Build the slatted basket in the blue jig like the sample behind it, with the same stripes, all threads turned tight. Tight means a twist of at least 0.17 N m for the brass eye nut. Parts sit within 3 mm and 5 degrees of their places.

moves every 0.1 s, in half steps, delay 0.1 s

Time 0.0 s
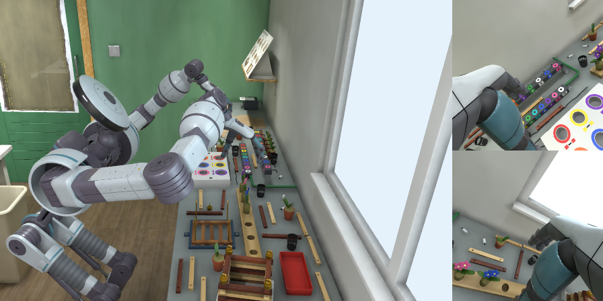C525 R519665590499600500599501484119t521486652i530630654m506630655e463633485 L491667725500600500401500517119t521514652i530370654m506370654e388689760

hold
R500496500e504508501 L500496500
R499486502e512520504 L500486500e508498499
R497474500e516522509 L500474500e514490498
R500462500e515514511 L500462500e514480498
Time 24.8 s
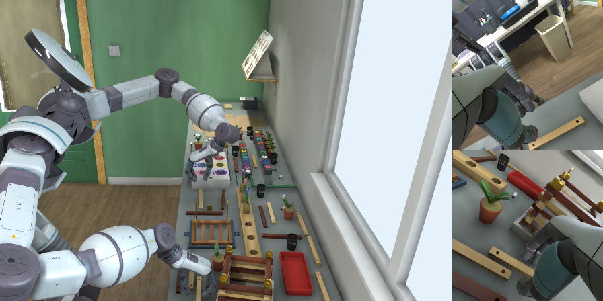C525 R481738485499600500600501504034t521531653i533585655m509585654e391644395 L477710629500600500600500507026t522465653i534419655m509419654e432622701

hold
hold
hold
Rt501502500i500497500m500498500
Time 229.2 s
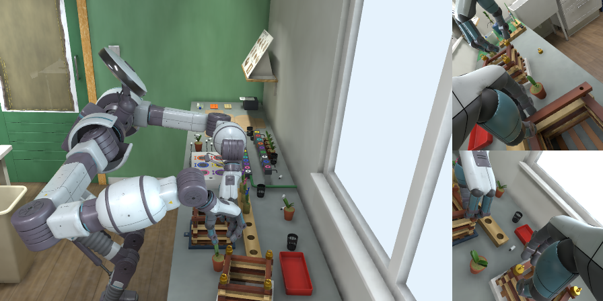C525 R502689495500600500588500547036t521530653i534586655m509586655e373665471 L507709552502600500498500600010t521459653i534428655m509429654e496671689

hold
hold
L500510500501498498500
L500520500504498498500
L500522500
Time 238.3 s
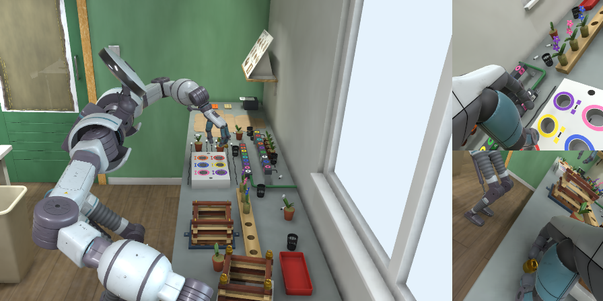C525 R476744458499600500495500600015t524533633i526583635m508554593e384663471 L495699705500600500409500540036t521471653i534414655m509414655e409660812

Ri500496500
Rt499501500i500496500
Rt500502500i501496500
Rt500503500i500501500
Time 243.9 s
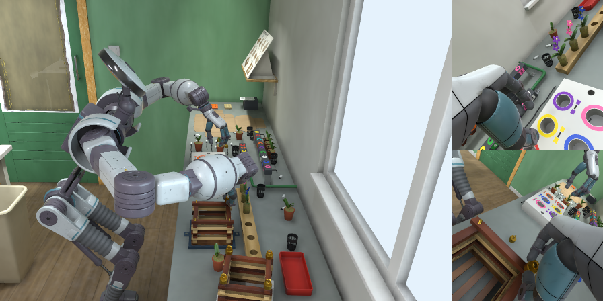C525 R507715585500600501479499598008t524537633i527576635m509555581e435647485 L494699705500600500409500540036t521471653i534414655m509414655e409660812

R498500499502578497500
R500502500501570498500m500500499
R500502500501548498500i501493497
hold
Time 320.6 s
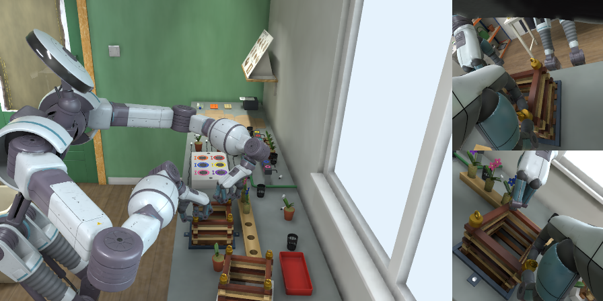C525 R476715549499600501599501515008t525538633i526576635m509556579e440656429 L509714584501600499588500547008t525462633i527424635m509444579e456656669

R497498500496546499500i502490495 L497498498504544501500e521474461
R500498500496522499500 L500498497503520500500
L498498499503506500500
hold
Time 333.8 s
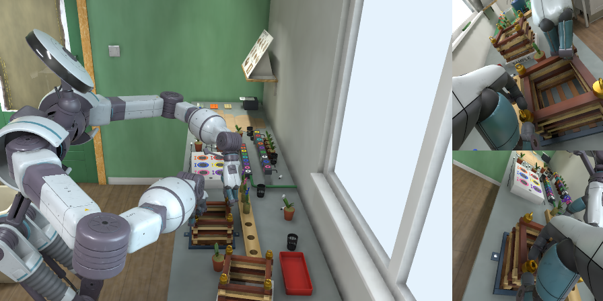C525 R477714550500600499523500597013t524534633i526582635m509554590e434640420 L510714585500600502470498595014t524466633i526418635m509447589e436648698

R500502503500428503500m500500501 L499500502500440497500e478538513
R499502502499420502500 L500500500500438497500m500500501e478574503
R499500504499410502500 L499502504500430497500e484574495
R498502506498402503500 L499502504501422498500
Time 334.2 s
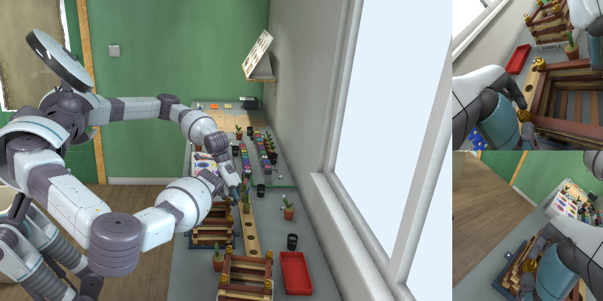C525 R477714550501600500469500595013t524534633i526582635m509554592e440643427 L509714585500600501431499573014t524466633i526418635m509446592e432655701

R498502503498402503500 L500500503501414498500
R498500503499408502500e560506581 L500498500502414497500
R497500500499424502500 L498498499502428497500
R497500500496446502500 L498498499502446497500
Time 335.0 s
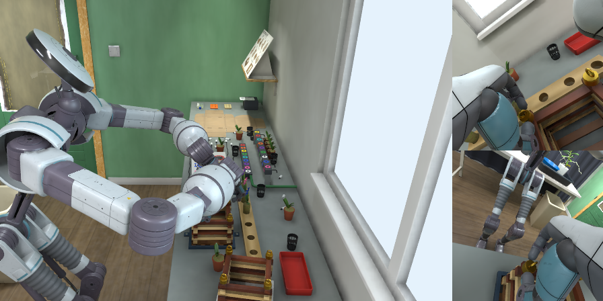C525 R476714551499600500405500531013t524534633i526582635m509554592e457647449 L509714586501600500400501496014t524466633i526418635m509446592e437667691

Rt500502500i500498500 L500500500501502498500t500498500i500503500
R500500500500504500500t500505500i501495500 L500500500501506498500t500495500i501505500
R500500500500512500500 L500500500500514500500i501505500e496488509
R500500500500522500500t500499500i499500500 L500500500500522500500t500501500i500501500
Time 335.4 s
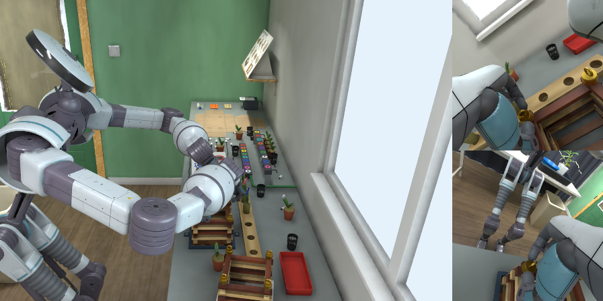C525 R476714551499600499405500532011t524536633i526580635m509554592e457647449 L509714586501600501400501498011t524464633i526421636m509446592e437667691

R500500500500536500500t500504498i500496498m500500499e481496469 L502500501500534500500t500496497i500505497m500500499
R501500498501564498500t501511495i502490495m500500496 L503500500499560502500t501489495i502511494m500500496
R501500498501588498500t502517493i503485493e445494425 L503500500499580502500t501483493i503516492
R501500496503598500500m500500496 L501496498499584502500i503514493m500500496
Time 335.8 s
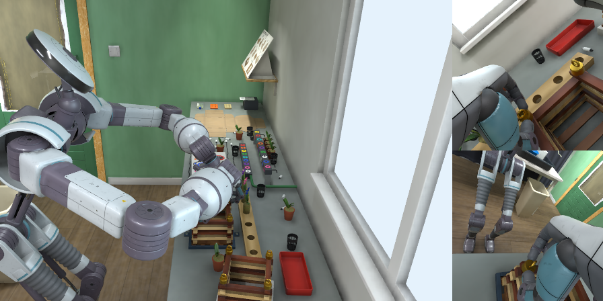C525 R476715551500600499418500558007t524538632i526577634m509554591e452647442 L509715586500600502403500526008t525463632i526424634m509446591e434664696

R501498496503598500500t503516493i503485493m500500496e437484424 L501498498499580502500t501483493i503516492m500500496e492458521
R501498496503592500500m500500496 L501498498497574500500m500500496
R501500498504582498500m500500496 L503498500497568500500t502485494i503516493m500500496
R501500498502576497500t503515494m500500496e459476458 L503498500499566502500t502487494i503515493m500500496
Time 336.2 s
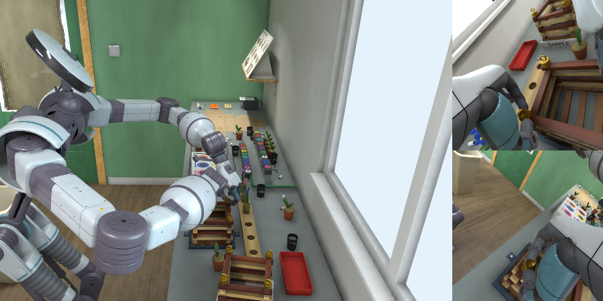C525 R477715551499600498475501597006t523539632i528577635m509554585e440644427 L509715585501600502434499575006t524461632i527423635m509446585e432657701

R500500497501570498500t503514494i501486493m500500496 L501498498500568503500t501487495i502514493m500500496
R500500497501566498500t503513495i501487494e473504476 L501500498500572503500t501489496i501512494m500500497e530500470
R498500499501564498500t503512495m500501498 L500500497500578503500t501490496m500499497e540494460
R500500497501564498500i502488494m500501498 L500500497500582503500t501491496i502511495
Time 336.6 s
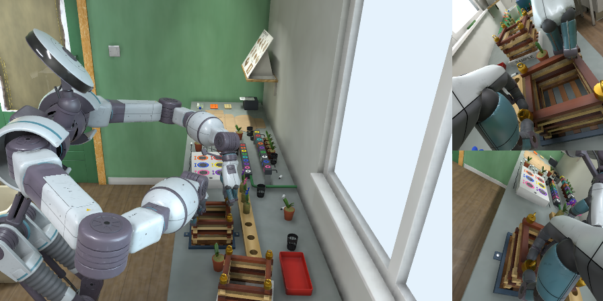C525 R477715550499600499527501596006t523539632i527577635m509554581e434641420 L509714585501600501479499598007t525461633i526423636m509446581e435657697

R501500498501568498500t503511496i501488495m500502498 L500500497500586503500t501492496i502510495m500499499
R500500500501570498500i501489495m500501499 L500500497502588501500t500492497e554504426
R498500499498576499500 L500500497502590501500i501509495
R498500499498582499500t502510496 L497498498503592502500e557490415
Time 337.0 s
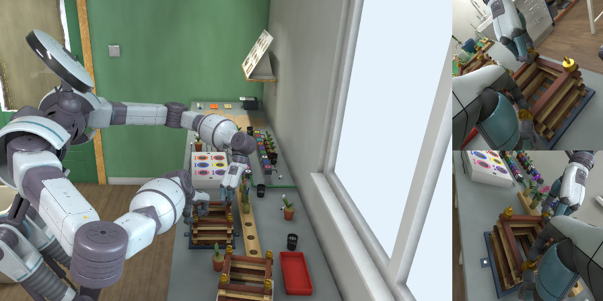C525 R477715550499600500570501571007t524539633i526577635m509556578e432646419 L509714585502600500540499592008t525462633i527423635m509445579e445658685

R498502499498590499500i502490495 L497500498503594502500
R498500499498598499500e566540576 L497498498504598501500e551482411
R497500500497590498500 L497498498504588501500
R497500500497572498500e556528573 L498498499504568501500e533462442
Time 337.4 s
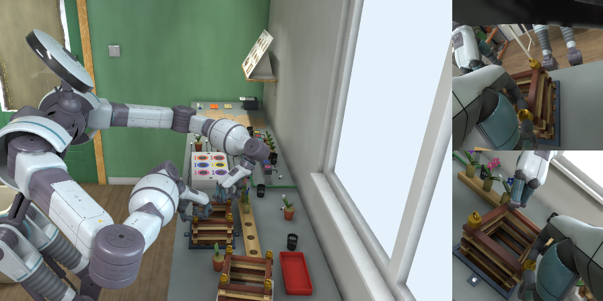C525 R476715549498600501599501514007t524539633i527577635m509556578e441654429 L509714585501600499589499545008t525462633i526424635m509445579e456656668

R499500502496544499500 L497500500504542501500e522458467
R499500502496518499500 Lt501490496i502510496
hold
R500500500
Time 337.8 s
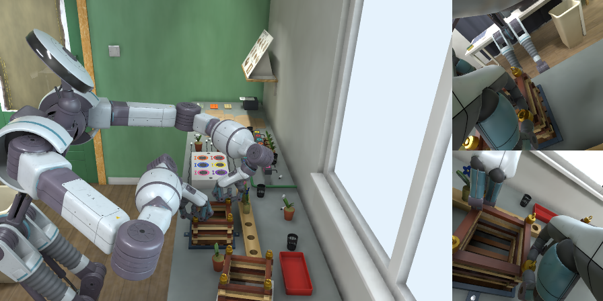C525 R476715549500600501598500478007t524538633i527576635m509556578e448658439 L509714584501600500599499512008t525462633i526424635m509445579e460650661

R500500500499500502500i501491496 Lt501491496
R500500500499498502500t501505498i500495498 L500498500500498500500t500495498i500505498
R500500500500492500500t500499500i501500500 L500498500500492500500t500501500i499500500
R502500501500464500500i500501500 L500500500501464498500i500499500
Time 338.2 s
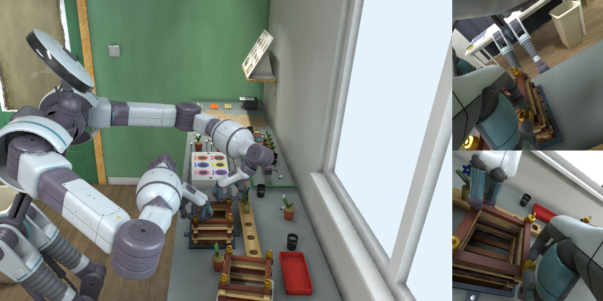C525 R476715549499600500598501479007t524538633i526577635m509556578e448658440 L509714584501600501599499513008t525463633i527424635m509445579e460650661

R503500500500428500500e449466431 L502500501501426498500e473508557
R503500500500406500500t500499500i500501500 L502498501500402500500t500501500i500499500
R503500500502400501500i500501500e432456420 L503498502497396500500t500502500i500499500e450510592
R502500501502406501500t500497500i500503499 L502502504496398499500t501504500i500497499
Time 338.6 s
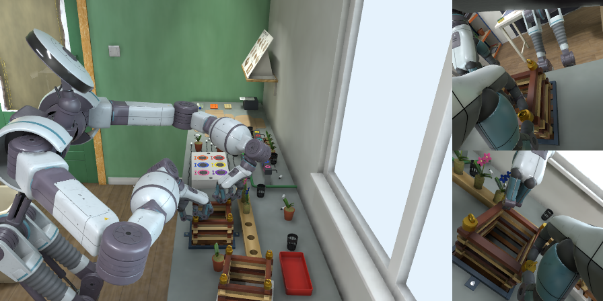C525 R476715550499600499597501523010t524537633i526578635m509556578e440653428 L509714585501600503583498556010t524464633i526422636m509445579e456652670

R502498501504414501500t500497500 L502500504497402498500t501504500e440498592
R502500501503422502500t500499500 L500498503497406498500t500501500m500500501
R503498500503428502500i499501501m500499506 L502496501497410498500t499498500i499498500m500501507
R502500501503432502500m500498509e504464498 L500500503497414498500m500502509e451480563
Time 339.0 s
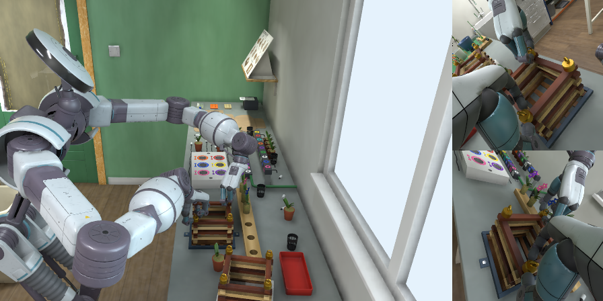C525 R477715550500600498564501577014t524534633i526581634m509556578e432645419 L510714585500600503525497597016t525468633i526419635m509445579e444651688

R502500501502436501500m500498509 L500500503497424498500m500501509
R502498501502438501500m500500507e518478513 L499498502497432498500m500500507
R502500501500436503500m500501505e521504518 L499500502497436498500
R503500502500430503500m500501504e523546527 L499500502497440498500e479496522
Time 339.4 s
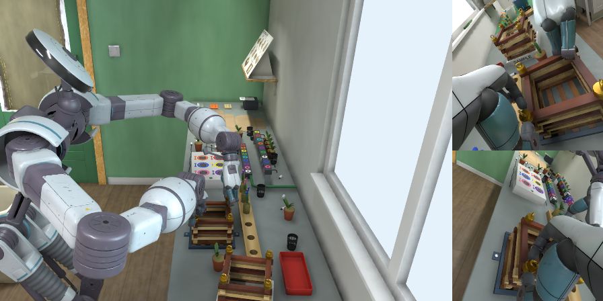C525 R476715550500600499521501598013t524534633i526582635m509554589e434639420 L510714586500600502468498595013t524466633i526418635m509446590e436647698

R500502503500426503500 L498500499500440497500m500500501e481530513
R499502502500418503500 L498502499500436497500e482568504
R499500504499406502500 L499500502500428497500e485580497
R498500506499402502500 L499502504500420497500
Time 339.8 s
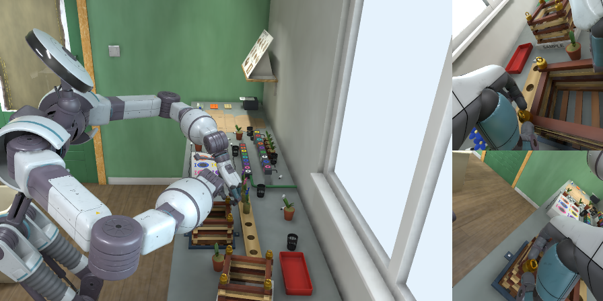C525 R477715550500600500467500594013t524534633i526582635m509555593e440646427 L509714585500600501430499571013t524466633i526418635m509446592e432652701

R499498504499402502500 L500498503500414497500
R497500500496410502500 L498500499501416498500
R497500500496428502500e548498567 L498500499501430498500e531520458
R499500502497452500500 L498500499504452498500
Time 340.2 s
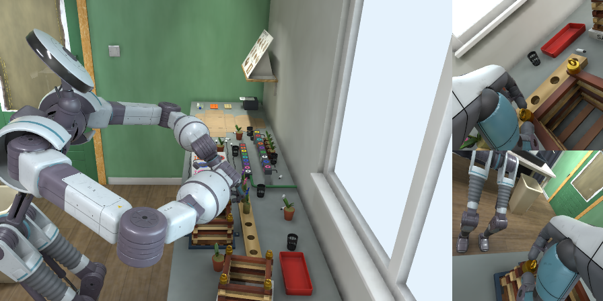C525 R476715551500600501414499550013t524534633i526582635m509555593e452650443 L509714586500600500402500518013t524466633i526418635m509446592e434663696

R499498502497476500500 L498498499504476498500
L498500499
hold
hold
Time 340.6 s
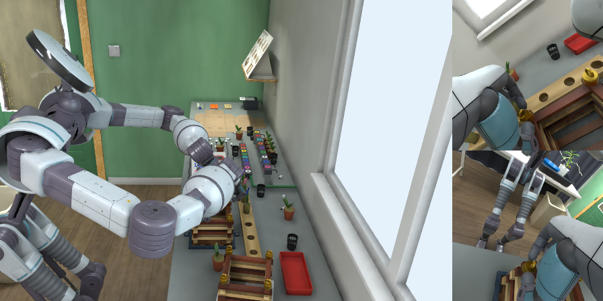C525 R476714551499600500405499530013t524534633i526582635m509555593e456649449 L509714586501600501400501496013t524466633i526418635m509446592e438665692

R501502498498506499500t500503500i500497500 L500500500500506500500t500497500i500503500
R500502500498512499500t500505500i500495500 L500500500499512502500t500495500i500505500
R500500500500520500500 L500500500500520503500t500496500
R500500500500532500500t500499500i500500499 L502500501500530500500t500501500i500499500
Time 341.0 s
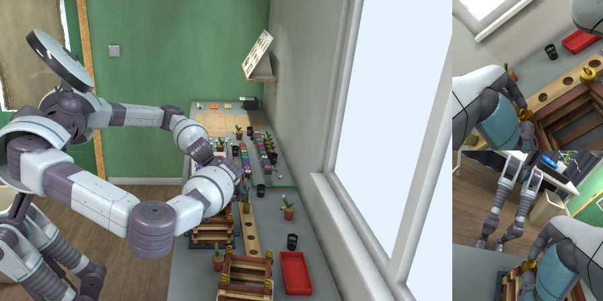C525 R476715551500600499406500534010t524536633i526579635m509555593e456649448 L509714586501600501400501500010t524464633i526420635m509446592e437664693

R501500498500558500500t501504498i501495497m500500498e468496452 L503500500500554500500t501496497i501505497m500500499
R503500500500584500500t502511495i502488494m500499496 L501500498499578502500t501489494i502511494m500500496
R501498498503596500500t503516493i503485493e439492421 L501498498499586502500t502484493i503515493e477466535
R502498497504598498500m500500496 L501498498497582500500m500500496e488458523
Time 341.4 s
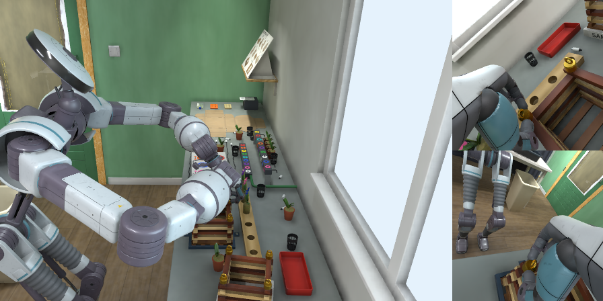C525 R476715551499600498427501569007t524538632i526577634m509555591e450649439 L509715586500600502407499538007t525462632i526422634m509446591e433661698

R502498497504592498500t502516494i503484493m500500496 L501498498497574500500t502484494i503515493m500500496
R502498497503584500500m500500496 L501498498497568500500t501484494i502516493m500500496e504480501
R500500497501578498500m500500496 L501498498499566502500t501484493m500500496
R501500498501572498500t502514494i502486493m500500496 L501500498499566502500i503516492m500500496
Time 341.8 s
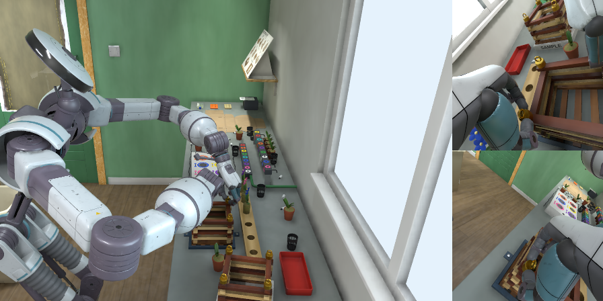C525 R477715551499600499486501599006t524538633i527576635m509554586e438646425 L509714586501600502442499581006t525461632i526422635m509446585e432655701

R500500497501568498500t502513495i502487494m500500496 L501500498499570502500t501486494i503515493m500500496
R500500497501566498500t502512495i502489494m500500496 L501500498500576503500t502487494i503514493e536500462
R500500497501564498500t502510496i502490495m500501497e484518488 L501500498500580503500t501488495i502513494m500499498
R500500497501566498500 L501500496500584503500t501489495m500499498e549504439
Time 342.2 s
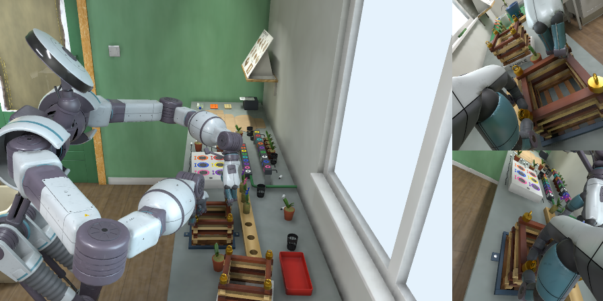C525 R477715550499600499537501593006t524538633i527576635m509554580e432644419 L509714585501600501490499599006t524461633i527423635m509446581e437655695

R500500497500570497500t502509496i502491495m500501499 L500500497502588501500i502512494m500498498
R501500498500578497500 L500500497502592501500t501490496m500499499
R498502499498584499500t501509497 L497500498503596502500e559496412
R498500499498592499500e548540553 L497500498503598502500t501491496
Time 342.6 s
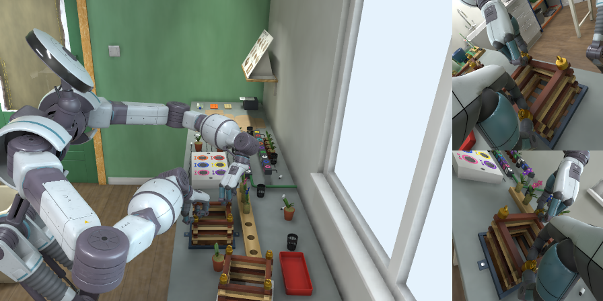C525 R477715550499600500579501562007t524538632i527577635m509555579e432651420 L509714585501600500551499586007t524461633i526422635m509444578e447657682

R498500499498600499500 L497500498503600502500
R498500499497592498500t502510496i501489495e566540583 L498500499503590502500i502511495e541484421
R497500500497572498500t502511496 L498500499504570501500e531478441
R497500500496546499500 L498500499504544501500e520476463
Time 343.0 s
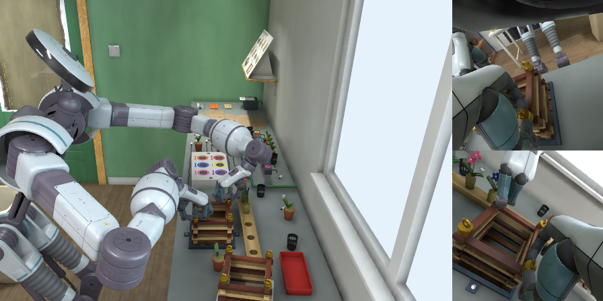C525 R476715549499600501600501498007t524538633i527576635m509556578e443659433 L509714585500600499595500532007t524461632i526423635m509444578e458655665

R498500499496520499500 L498500499504520501500
L497500500503506500500
hold
hold
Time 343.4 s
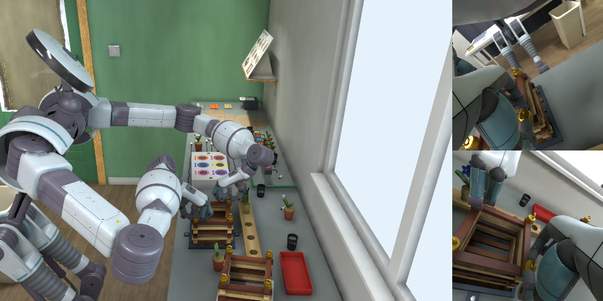C525 R476715549500600500597500478007t524538633i526576635m509556578e447662440 L509714585500600501599500512007t524461632i526423635m509444578e460651660

R500500500500496500500t501508498i501492497 L500500500500494500500t501492497i502508496
R500500500500484500500t500503499i500497499 L500500500500484500500t500497499i500503499
R503500500499450502500t500499500i500501500 L503500500500450500500t500501500i499500500e484504535
R503502500500416503500 L503500500500414500500i499499500
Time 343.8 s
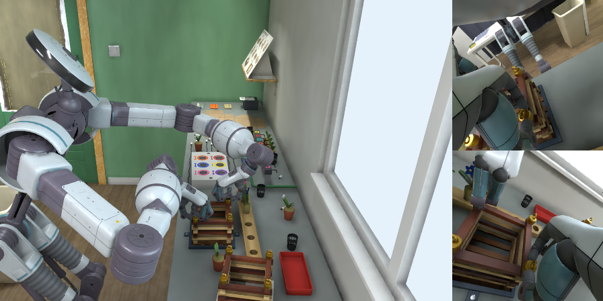C525 R476715550500600499598500483007t524538633i526577635m509556578e447662439 L509714585501600501598499518008t524461632i527423635m509444578e460652661

R503500500502402501500t500499500e432454413 L502500501500398500500t500501500i500499500e455512586
R501500498503402500500i500501500 L503500502498396499500t500501500i500499500
R502498501504408501500t500497500i500503499 L503500502498398499500t501503501i500497500e442506594
R502500501503416502500t500497500i500503499 L502502504498400499500t501503500i500497499
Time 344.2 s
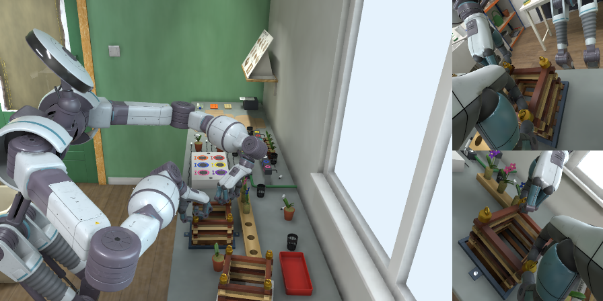C525 R476715550500600498589501546010t524536633i526578635m509556578e436653424 L509714585500600503565498576011t524463633i526421636m509444578e452654677

R503498500503422502500 L502498504497406498500e443488582
R504498501503428502500t500501500i499502501m500499506e498466493 L500498503495412496500t500500499m500501505
R503498502503432502500t500501500m500500507e509460501 L500498503497420498500t499499500m500502509
R500500503502434501500m500500507 L499500502497428498500m500502509
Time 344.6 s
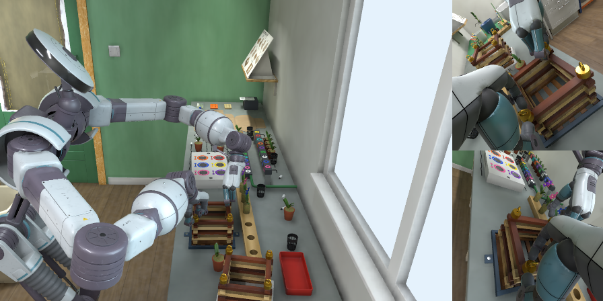C525 R477715550500600498548502587014t524533633i526581635m509555580e432646419 L510714585500600503501497600014t525466633i526418635m509444580e440651693

R502500501502434501500m500500507 L499500502497432498500i500500501m500500508
R502502501500432503500m500500507 L499502502498436499500m500499506
R500500503500428503500m500499505 L499500502500440497500e478528516
R499500504500422503500 L499500502500440497500e477568508
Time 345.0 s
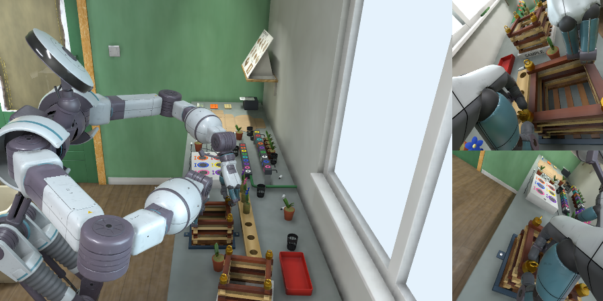C525 R477715550500600499501501600014t524534633i526582635m509555590e436643422 L510714586499600501452498588013t524465633i526418635m509446591e434647700

R499500504500412503500m500500501 L498502503500432497500e481580499
R499500504499404502500 L500500503501424498500
R499500504499402502500 L500500503501418498500
R498500503498406503500 L500498500502414497500
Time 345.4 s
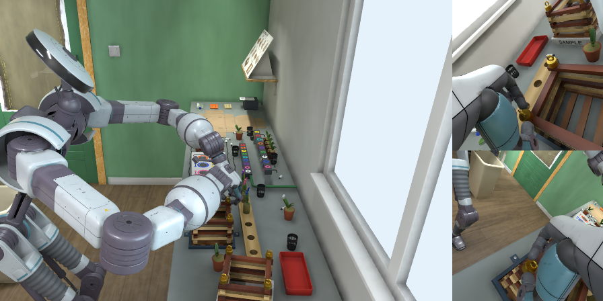C525 R476715551500600500442500582013t524534633i526582635m509554592e445647433 L509715586499600501416499554013t524465633i526418636m509445592e431660700

R499500502498420503500e551502572 L498500499502424497500
R499500502497438500500 L498498499502440497500
R499498502497464500500 L499500502503464500500
L498500499503486500500
